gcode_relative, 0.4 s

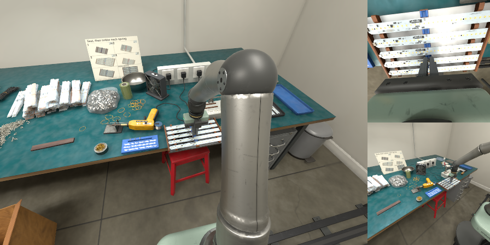R 527 -29 47, 0 0 -100, 1 -100 0, 4. Base. Camera 13 133 641, 70 -14 -70, -20 -98 0

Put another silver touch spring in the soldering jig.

G91 G1 X1.0 Y0.4 Z-9.3 A0.0 B0.0 C0.5 S6.2
